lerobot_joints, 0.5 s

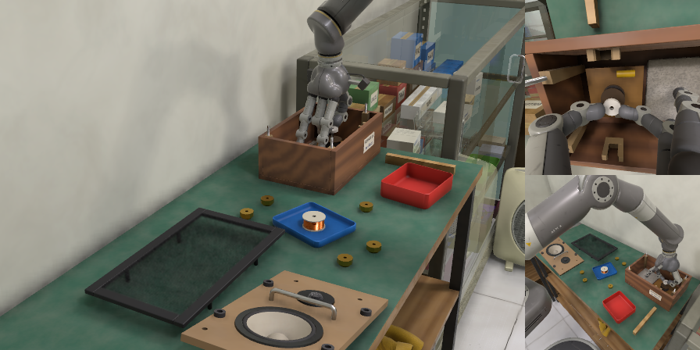R joints 31 59 -4 74 -19 53 -112, 602 -402 79, -4 -11 -99, 37 92 -12, 20, tips 0 -23 158, 30 107 171, 0 20 160, -30 108 170. Torso joints 843. Base. Camera 378 1218 683, 22 -88 -41, -97 -24 -1
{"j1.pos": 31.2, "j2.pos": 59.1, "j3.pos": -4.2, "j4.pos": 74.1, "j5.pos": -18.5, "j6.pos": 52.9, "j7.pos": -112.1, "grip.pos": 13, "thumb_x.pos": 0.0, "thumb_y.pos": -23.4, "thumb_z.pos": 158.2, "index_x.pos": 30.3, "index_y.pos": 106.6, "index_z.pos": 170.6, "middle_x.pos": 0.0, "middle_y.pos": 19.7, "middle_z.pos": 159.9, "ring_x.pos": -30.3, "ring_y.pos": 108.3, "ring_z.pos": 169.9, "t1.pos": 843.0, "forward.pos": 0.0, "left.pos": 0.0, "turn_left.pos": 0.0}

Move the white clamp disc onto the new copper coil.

{"j1.pos": 31.1, "j2.pos": 54.6, "j3.pos": -4.2, "j4.pos": 75.0, "j5.pos": -19.8, "j6.pos": 57.3, "j7.pos": -113.8, "grip.pos": 3, "thumb_x.pos": 0.0, "thumb_y.pos": -19.1, "thumb_z.pos": 155.8, "index_x.pos": 30.3, "index_y.pos": 99.5, "index_z.pos": 174.7, "middle_x.pos": 0.0, "middle_y.pos": 12.1, "middle_z.pos": 156.7, "ring_x.pos": -30.3, "ring_y.pos": 101.7, "ring_z.pos": 174.0, "t1.pos": 842.9, "forward.pos": 0.0, "left.pos": 0.0, "turn_left.pos": 0.0}
